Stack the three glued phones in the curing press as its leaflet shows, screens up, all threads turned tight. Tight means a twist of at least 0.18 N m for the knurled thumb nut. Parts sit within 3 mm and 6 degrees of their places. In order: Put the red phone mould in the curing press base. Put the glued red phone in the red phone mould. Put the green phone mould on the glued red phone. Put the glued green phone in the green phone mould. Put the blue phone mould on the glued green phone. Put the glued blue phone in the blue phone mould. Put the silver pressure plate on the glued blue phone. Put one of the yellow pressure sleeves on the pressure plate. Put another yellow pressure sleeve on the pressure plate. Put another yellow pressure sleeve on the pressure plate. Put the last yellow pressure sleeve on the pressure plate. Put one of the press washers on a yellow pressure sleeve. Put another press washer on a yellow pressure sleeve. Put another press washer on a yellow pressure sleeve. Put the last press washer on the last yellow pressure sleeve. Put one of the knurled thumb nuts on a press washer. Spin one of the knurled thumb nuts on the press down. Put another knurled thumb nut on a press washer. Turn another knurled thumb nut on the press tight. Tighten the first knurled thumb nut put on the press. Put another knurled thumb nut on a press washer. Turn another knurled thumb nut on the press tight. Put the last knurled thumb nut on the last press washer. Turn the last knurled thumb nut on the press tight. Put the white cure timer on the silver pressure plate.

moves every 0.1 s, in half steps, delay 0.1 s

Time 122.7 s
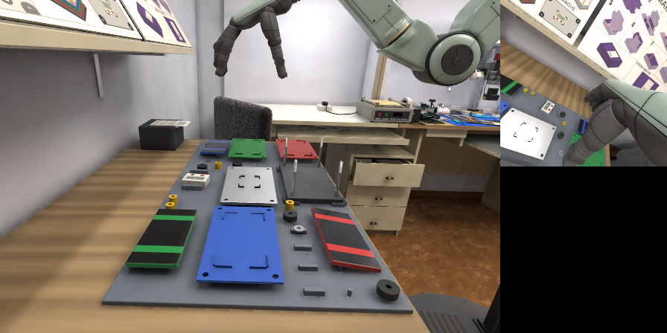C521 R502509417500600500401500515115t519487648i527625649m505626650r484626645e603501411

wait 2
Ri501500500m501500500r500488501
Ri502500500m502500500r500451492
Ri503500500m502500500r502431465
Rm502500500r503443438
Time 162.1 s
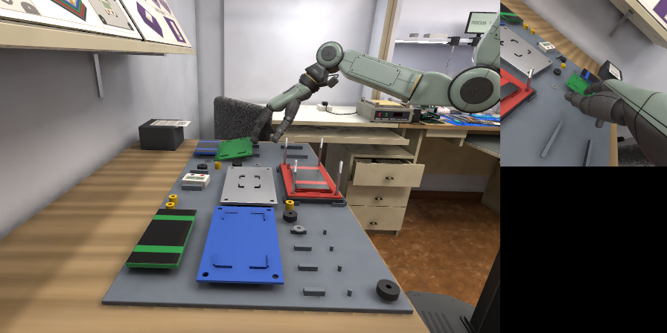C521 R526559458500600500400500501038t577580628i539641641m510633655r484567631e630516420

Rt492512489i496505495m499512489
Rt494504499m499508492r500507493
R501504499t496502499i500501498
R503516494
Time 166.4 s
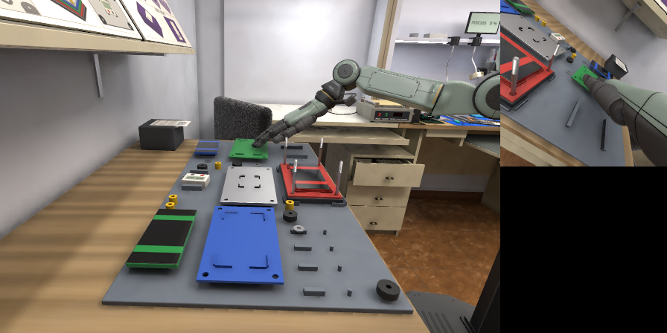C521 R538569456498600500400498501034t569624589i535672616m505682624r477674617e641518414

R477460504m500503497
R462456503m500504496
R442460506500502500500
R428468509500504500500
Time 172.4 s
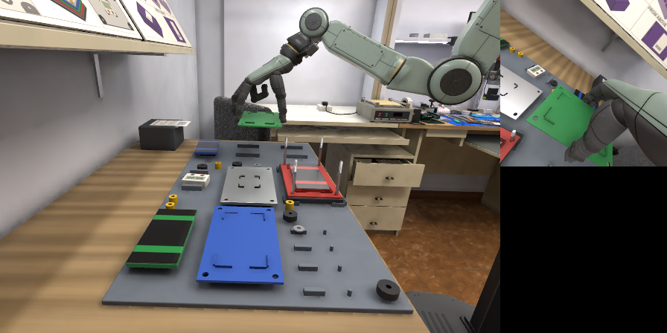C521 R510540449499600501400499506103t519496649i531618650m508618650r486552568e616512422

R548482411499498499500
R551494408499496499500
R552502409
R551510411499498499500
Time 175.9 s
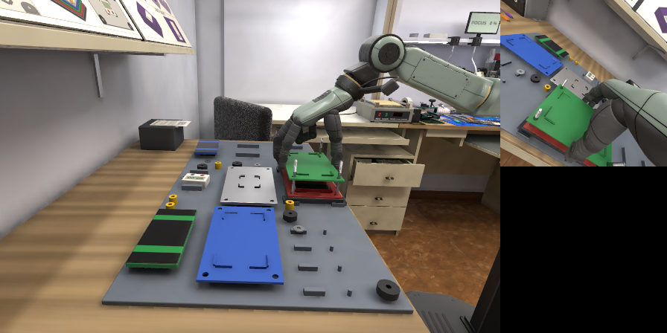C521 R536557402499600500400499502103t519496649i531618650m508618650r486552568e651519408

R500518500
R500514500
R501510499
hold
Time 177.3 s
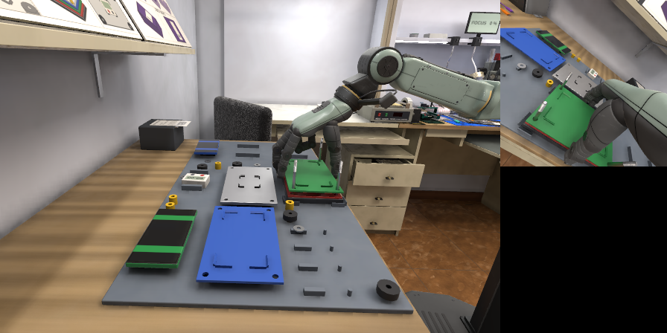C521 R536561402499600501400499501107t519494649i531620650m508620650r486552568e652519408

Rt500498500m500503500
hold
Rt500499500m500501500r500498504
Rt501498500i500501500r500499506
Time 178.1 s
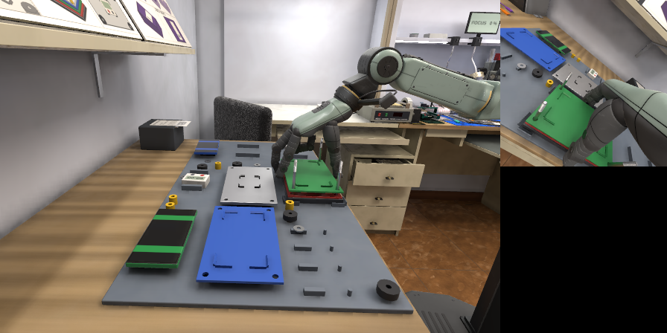C521 R536562402499600501400499501115t520489648i531622650m508624650r486550575e652519408

R500488500r500499503
R500470500
R493450493t500504501i500498500m500497500
R481432485t500507501i500495500m500493500
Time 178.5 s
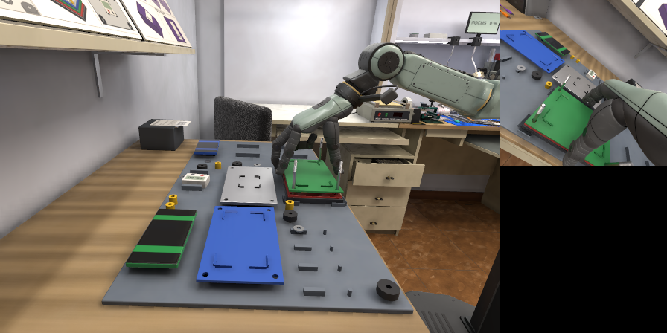C521 R536558402499600501400499502115t520488648i531622650m508624650r486548580e652519408

R465428470t500510501i500493499m500491500
R445436454t500509500i500496498m500490500
R430452440i500497498m500490500
R421468432t500504498i500496499m500489500
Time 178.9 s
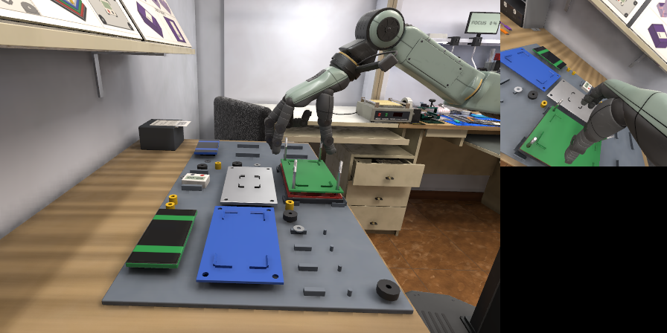C521 R529544396499600501400499502095t520499650i530612651m508614650r486548580e640518407

R420480428t499503499i500493500m500489500
R420490428t499507500i500490500m500489500
R418498429t500509500i500490500m500495500
R418504429t500510500i500490500m500495500
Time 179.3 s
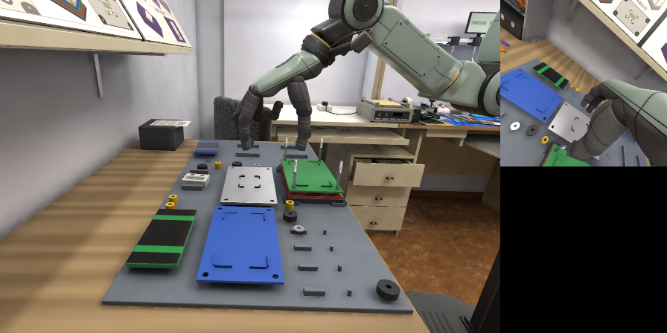C521 R511539380499600501400499502078t519505649i530604650m508600650r486548580e620514401

R417508428t500509500i500496500
R418514429t500503500i500497500
R421518432t500503500
R427522437i500498500m500498500r500500499
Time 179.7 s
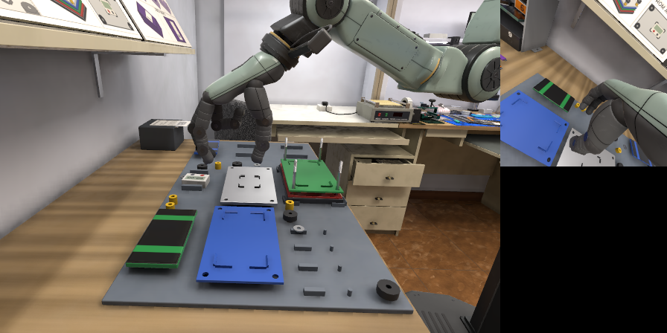C521 R493541364500600501400500501061t519515649i530596650m508595650r486548580e603505393

R433526440497498503500t500499500i500499500m500499500r501500500
R442528448t500501500i501500500m500501500r501500500
R448528456m500501500r500500501
R459530467r499500500
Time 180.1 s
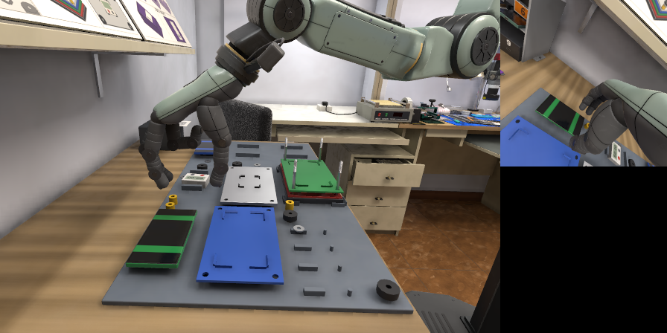C521 R478546350500600500400500501060t519516649i531594650m508594650r487548580e589494385

R472534477
R484526488i499500500
hold
hold
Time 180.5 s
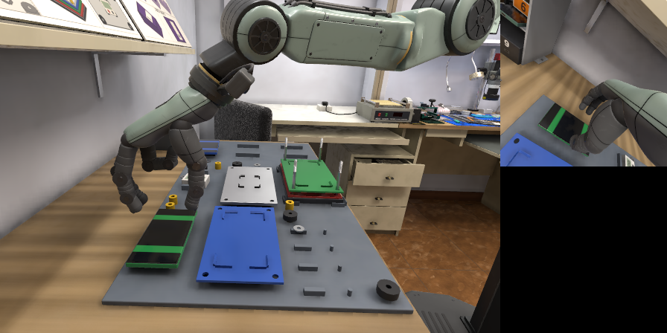C521 R472551344500600500400500501059t520517649i531595650m508595650r486548580e582486380

hold
hold
hold
R499502501
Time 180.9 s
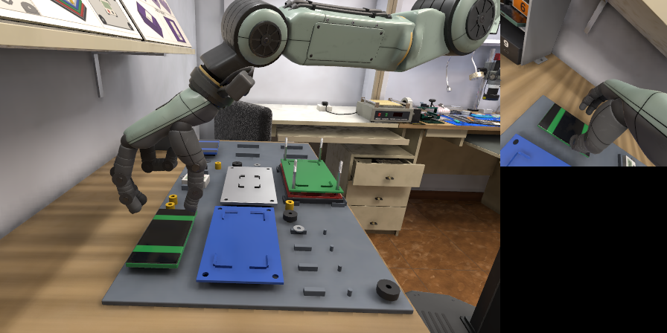C521 R471552344499600500400499501059t520517649i530595650m508595650r486548580e582487381

hold
hold
R501518499
R503534497
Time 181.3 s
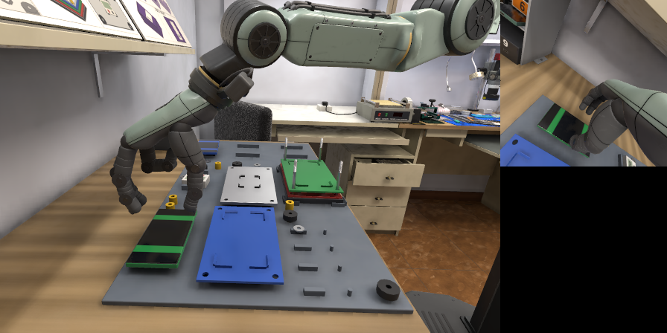C521 R471552344499600500400499501059t520517649i530595650m508595650r486548580e582487381

R501536499
R500530500
R500524500
R500518500
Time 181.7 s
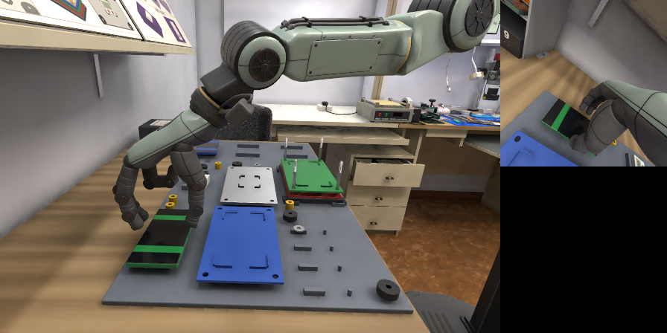C521 R472560344499600500400499501059t520517649i530595650m508595650r486548580e581485380

hold
hold
Ri500498500m500498500
Ri500495500m500495500
Rm500495500
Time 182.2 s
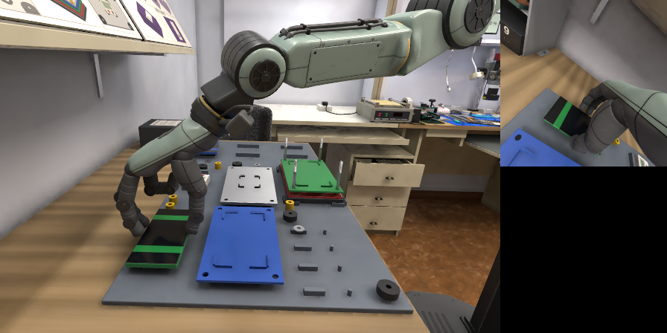C521 R471562344499600500400499501059t519517649i530595650m508595650r486548580e580485380

Rt500505499i500498499m500498499
Rt500510499i500497499m500497499r500500498
Rt501511499m500496499r500500497
Rt501510499i500496500m500496499r500500496
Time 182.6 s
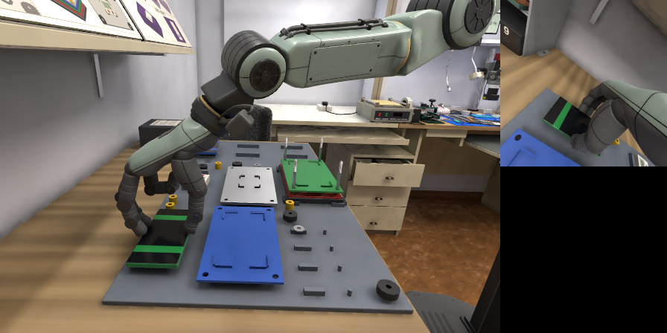C521 R471561344499600500400499501051t519521648i530590649m508592650r486548579e580485380

Rt501507499m500495499
Rt501508499i500497500r500501497
Rt501509499m500494499
Rt501510499i500496500r500501498
R500502500t501511498i500496499m500493498
Rt501512498r500500498
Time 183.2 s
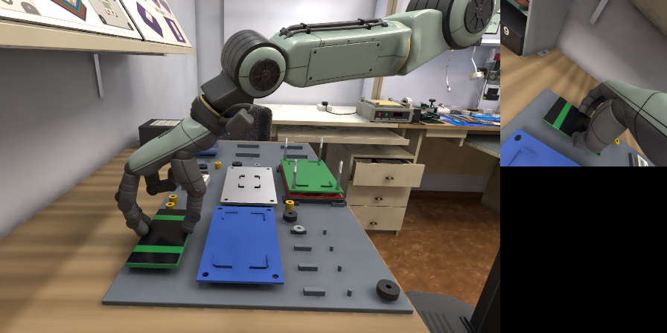C521 R471561344499600500400499501048t519523648i531588650m508591650r486550574e580485380

Rt501513498i499495499m500492498
Rt501514497
R501500501t502515497i499494499m499491498r500501499
Rt502516497r500501499
R500500500t502517497i499493499m500490498r500501499
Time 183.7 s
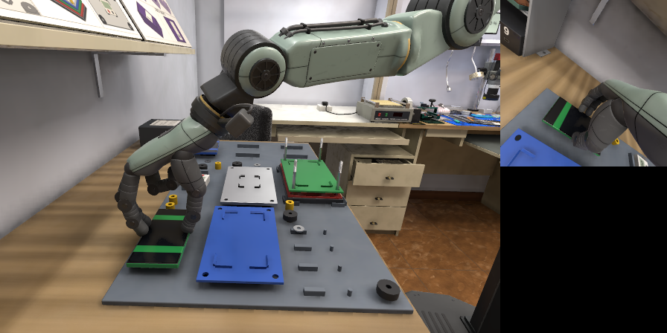C521 R471561344499600500400499501048t519524648i530588650m508592650r486550572e580485380

Rt502518496m500490497r500500499
R500498500t502520496i500492499m500489497r500500499
hold
Rt502521495i499491498r500501499
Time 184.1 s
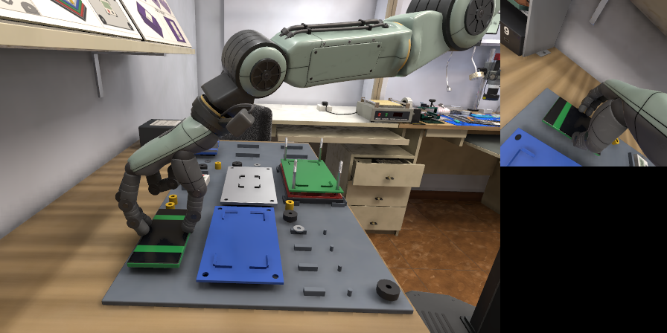C521 R472561344499600500400499501047t519524648i530588650m509592650r486551570e580485380

Rt503523495i499491498m499488496r500501499
hold
Rt503524494i499490498m499487496r500500499
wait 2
R500496500
hold
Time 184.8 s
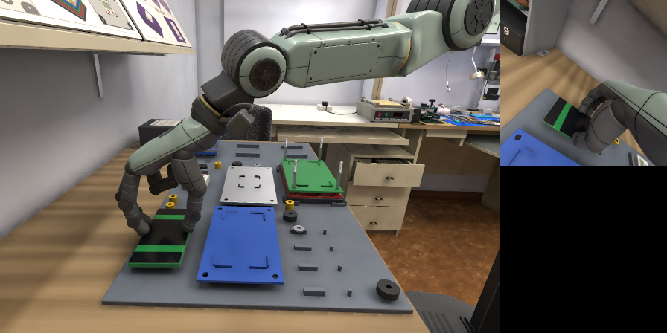C521 R472561344499600500400499501047t518524648i530588650m508592650r486551568e580485380

R501496499
hold
R500498500
hold
R500492500
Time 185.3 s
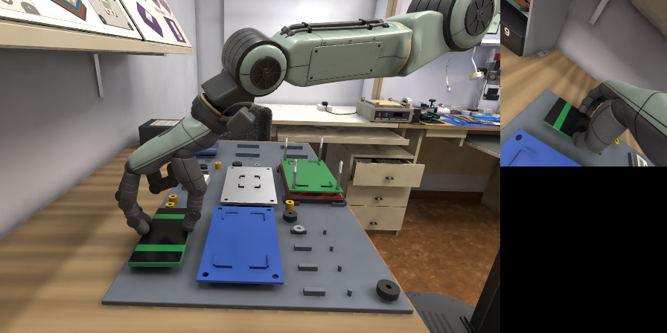C521 R472561344499600500400499501047t518524648i530588650m508592650r486551568e581485380

R501482501
R504472504
R507466507
R513458512
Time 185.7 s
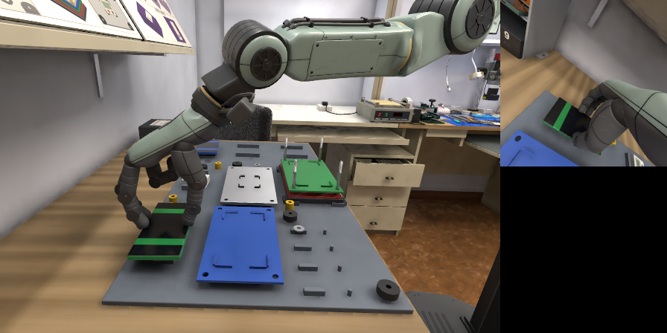C521 R472557344499600500400499501047t518524648i530588650m508592650r486551568e582487381

R522452521
R535452530501500499500
R545456540
R554460548
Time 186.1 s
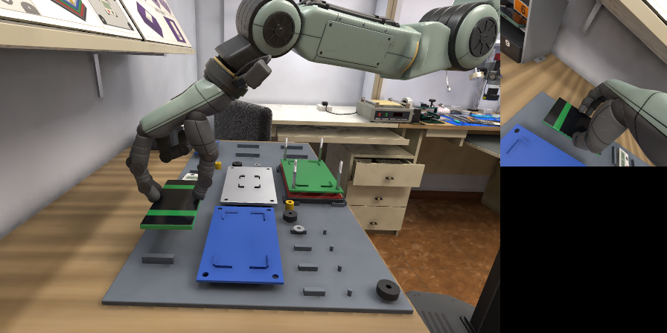C521 R476549348498600500400498501047t518524648i530588650m508592650r486551568e588494384

R561464557
R567468563
R574476567500500497500
R577480570
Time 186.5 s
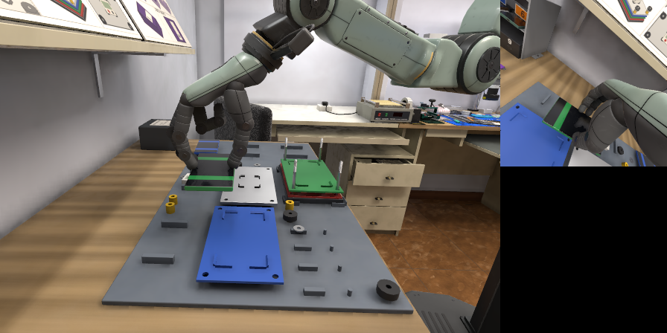C521 R490539361498600500400498501047t518524648i530588650m508592650r486551568e600504391

R577484570
R577488570
R576492571
R577496570
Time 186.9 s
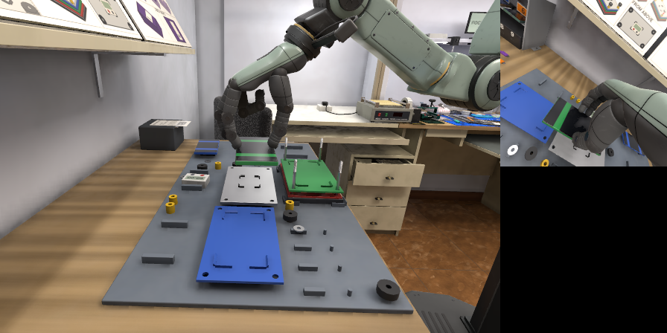C521 R507536376498600500400498501047t518524648i530588650m508592650r486551568e615512399

R576498568
R569500564
R561502557
R553502549
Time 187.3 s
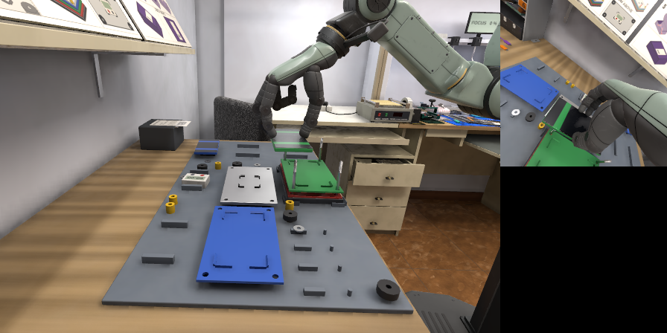C521 R523535391498600500400498501047t518524648i530588650m508592650r486551568e630516405

R544502541500500497500
R538504533
R529504525
R519506518
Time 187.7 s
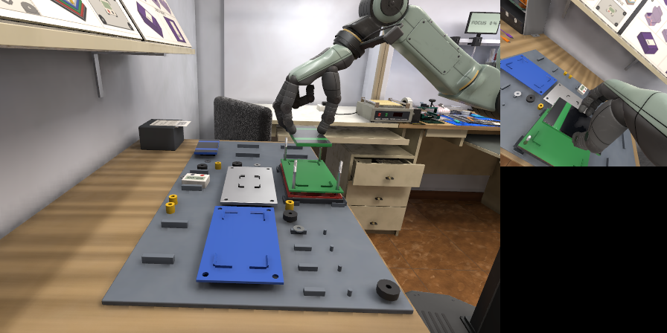C521 R533535400499600499400499501047t518524648i530588650m508592650r486551568e640518408

R510518510
R502530504
R500542500
R500546500
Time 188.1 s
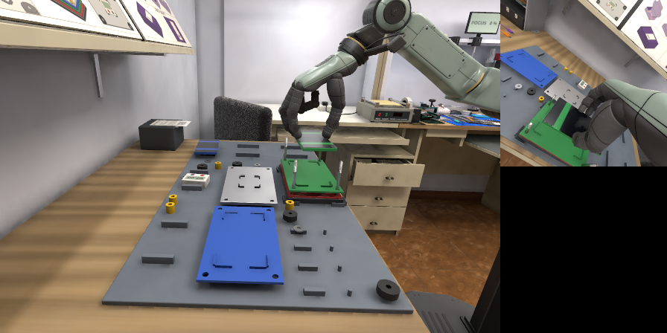C521 R536539403500600500400500501047t518524648i530588650m508592650r486551568e644518408

R500544500
R500536500
R500526500
R500516500
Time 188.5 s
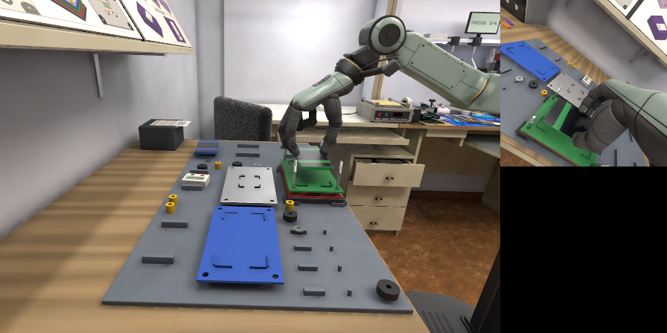C521 R536549403500600500400500501047t518524648i530588650m508592650r486551568e648519408

R500510500
R501508499
R500508500
R500508500
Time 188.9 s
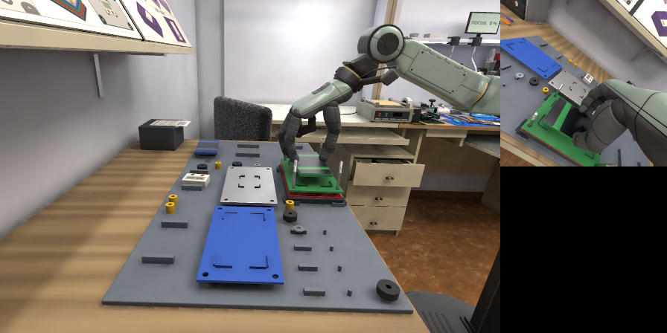C521 R536552402500600500400500501047t518524648i530588650m508592650r486551568e649519408

hold
hold
hold
R501504501500504500500
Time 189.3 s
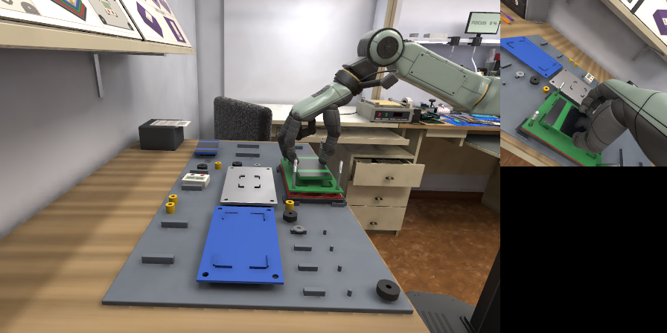C521 R536553402500600500400500501047t518524648i530588650m508592650r486551568e649519408

R501510499500508500500
R501512499
R500508500
R500506500
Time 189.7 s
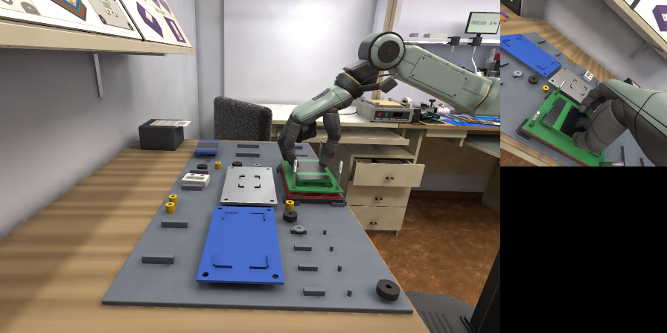C521 R536555402500600500400500504047t518524648i530588650m508592650r486551568e650519408

R500504500
hold
R500500500
hold
hold
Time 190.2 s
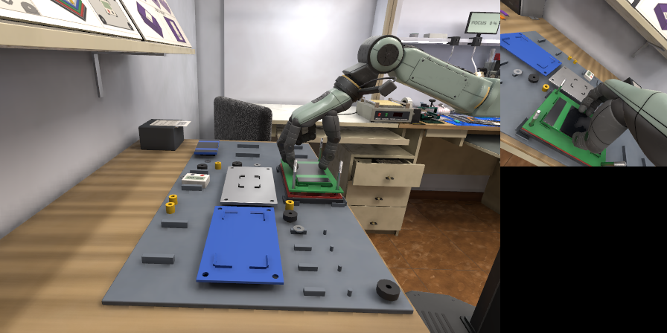C521 R536557402500600500400500504047t518524648i530588650m508592650r486551568e650519408

R500500500t504524495r500500499
Rt503517497i500494499m500491498r500499502
Rt502504500i500502500m500498499r500498507
Rt501494500i500507500m500503500r500497509
Rt501493500i500508500m500504500r500499507
Rt501492500r500500505
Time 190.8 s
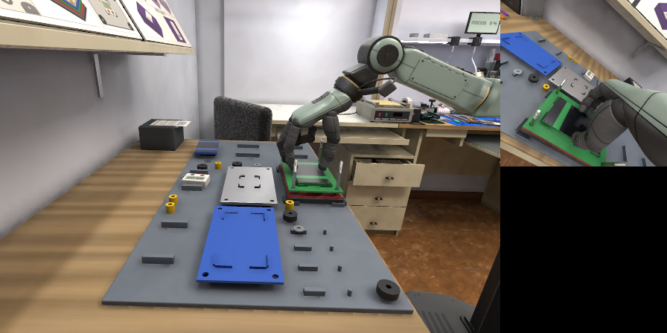C521 R536557402500600500400500504049t519524648i530590650m508592650r486549575e650519408

Rt500497500i500502500
hold
hold
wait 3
R503502500
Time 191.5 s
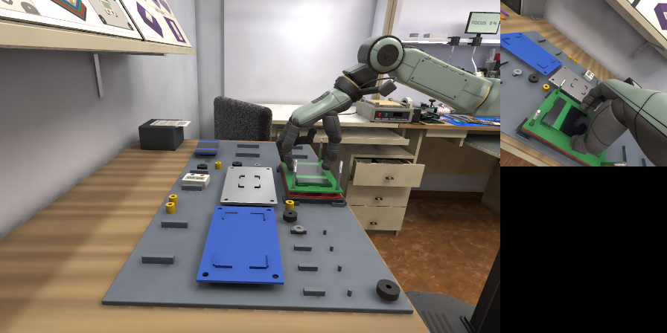C521 R536557402500600500400500504060t519517648i530596650m509595650r486549580e650519408

hold
R500500500
hold
hold
R499484499
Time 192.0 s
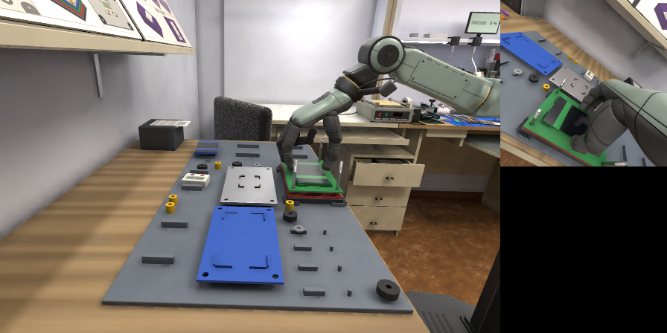C521 R536557402500600500400500504060t519517648i530596650m509595650r486549580e650519408

R498468496
R493456488
R485450478t500499500i500501500m500502500
R473452461t500495500i500505500m500505500
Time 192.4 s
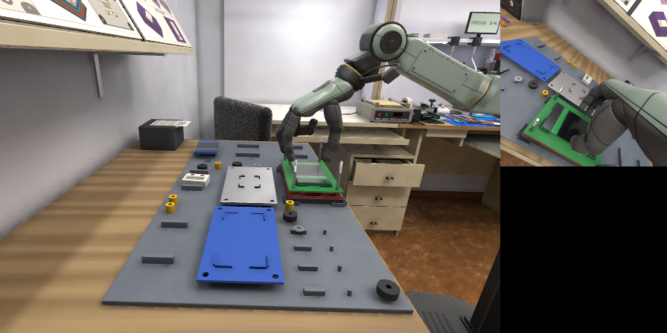C521 R535551401500600500400500504060t519517648i530596650m509595650r486549580e648519408

R464460445t500492500i500508500m500508500
R458472436t500490500i500510500m500510500
R455486431500498500500t500489500i500510500m500511500
R454496427t500489500i500511500m500511500
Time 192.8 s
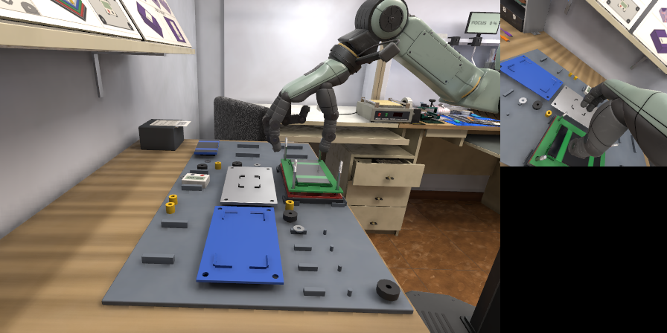C521 R527542388500600500400500504079t519507648i530606650m509606650r486549580e637518406

R454502427500498500500t500489500i500511500m500510500
R454508427t500489500i500508501m500510500
R455514428t500490499i500508500m500510500
R457518429499498501500i500506500
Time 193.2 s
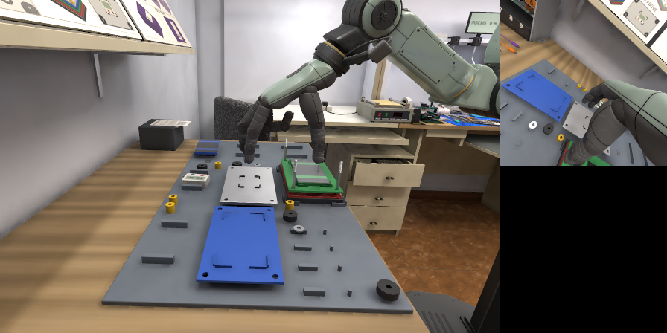C521 R517543371500600501400500503108t519492649i531619650m509619650r486549580e625515400

R455522431
R455526431499498501500
R458528433
R464528442499498501500
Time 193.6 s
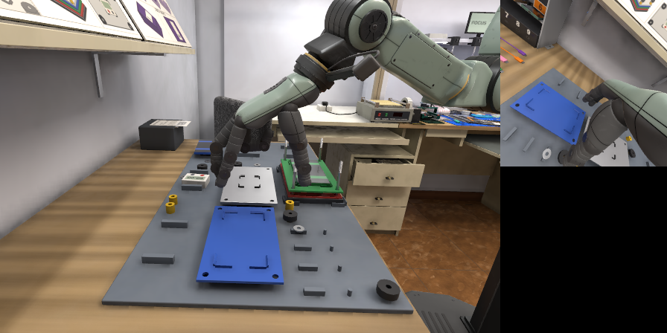C521 R507548356500600501400500502115t519488648i530623650m509624650r486549580e615511393

R470526453
R479526470
R487524482
R496514493
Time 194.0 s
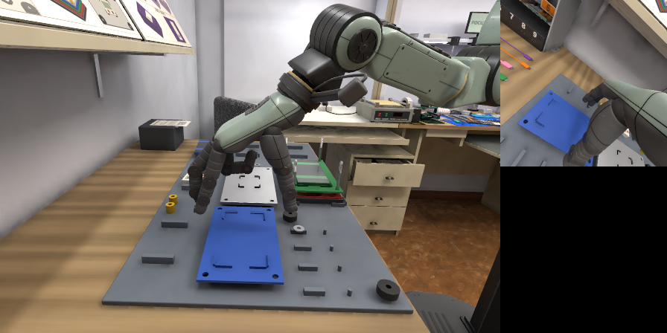C521 R501554346500600500400500501115t519488648i530623650m509624650r486549580e608507388

hold
hold
hold
hold
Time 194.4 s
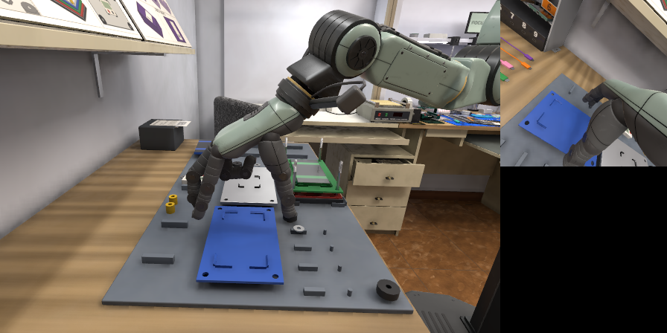C521 R501555346500600500400500501115t519488648i530623650m509624650r486549580e608507387

R500518500
R500536500
R500538500
R500532500
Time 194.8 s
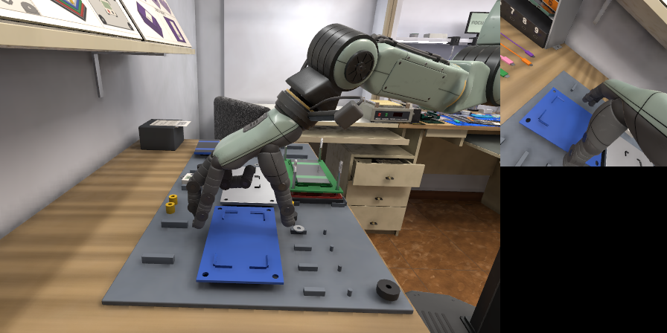C521 R501560346500600500400500501115t519488648i530623650m509624650r486549580e608507388

R501524501
R501518501
R500510500
hold
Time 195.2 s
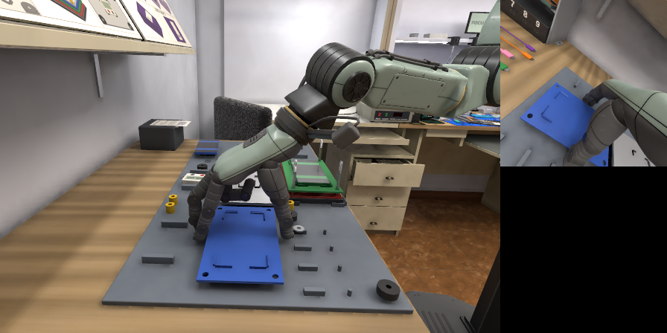C521 R501565346500600500400500501115t519488648i530623650m509624650r486549580e609507388

hold
Rt500506501i500499500m499499500
Rt500509501i500496500m499495500
Ri500497500
Rt500501501i501504499m500495500
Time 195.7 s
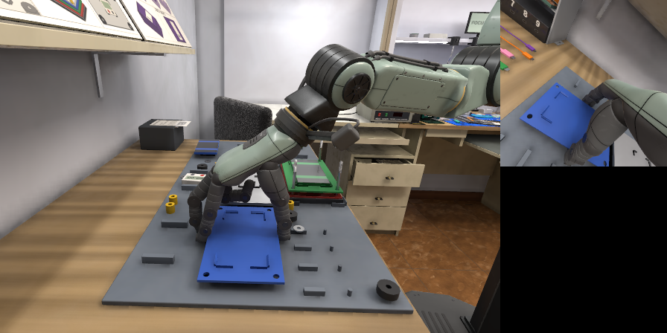C521 R501565346500600500400500501108t519493648i530618651m508621650r486549580e609507388

Rm500495500
Rm500495500
Rt500504501i500501500m500499500
Rt500514502i499495501m500495500r500500498
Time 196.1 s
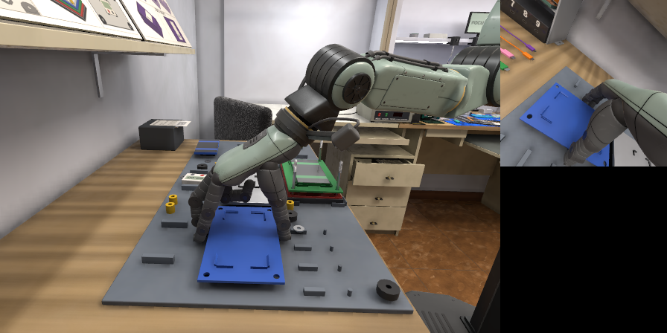C521 R501565346500600500400500501109t519492649i531623650m508617650r486549580e609507388

Rt500523502i499490502m500491500r500500496
Rt500524502i499490502m500487500
Rm500485500r500500497
Ri500491502r500500497
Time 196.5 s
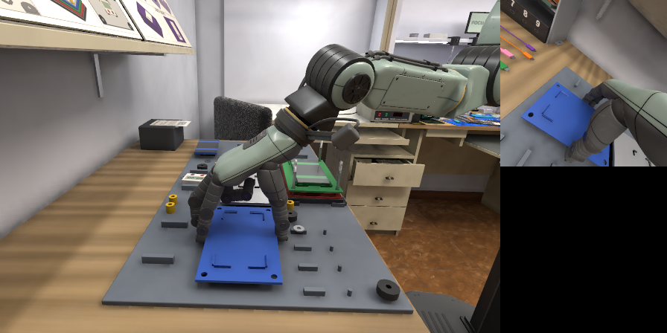C521 R501565346500600500400500501103t519497649i530619651m508618650r486549576e609507388

Rr500500497
Rr500501497
Rr500501497
hold
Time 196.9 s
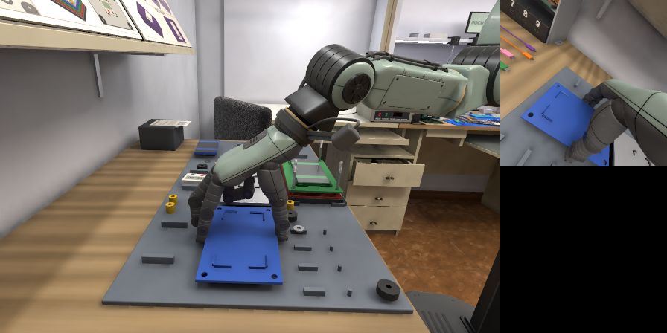C521 R501565346500600500400500501103t519497649i531619651m508618650r486550572e609507388

Rr500501497
R500498500
R501486501
R500470503r500501498
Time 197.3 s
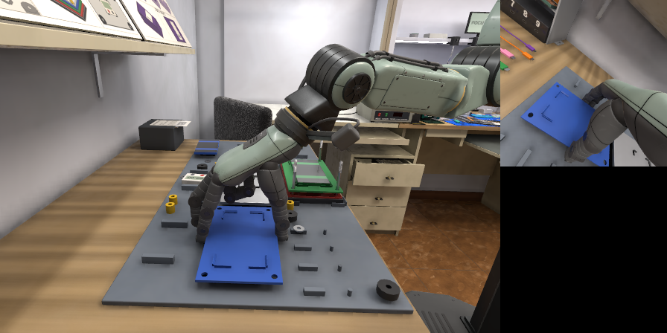C521 R501565346500600500400500501103t519496649i531619651m508618650r486551569e609507388

R503456506
R506442508
R512432519
R521426533
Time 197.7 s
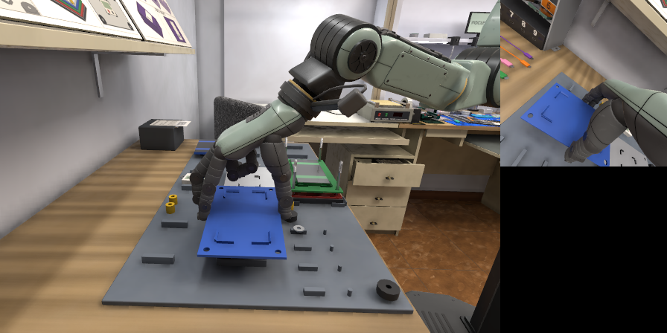C521 R501556347500600500400500501103t519496649i531619651m508618650r486552567e609508388

R531430551
R539438567
R548456578
R552472585
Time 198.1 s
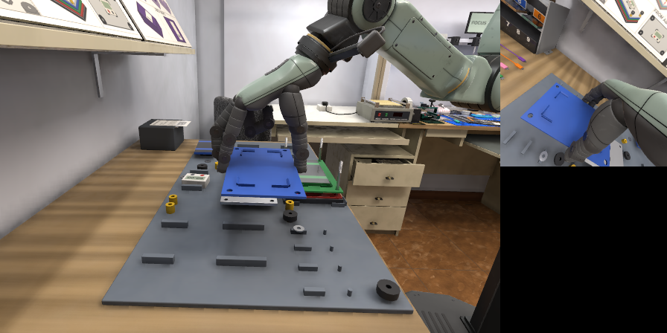C521 R508541358499600500400499501103t519496649i531619651m508618650r486552567e614511393

R554486589
R554496589
R555504587
R554510589
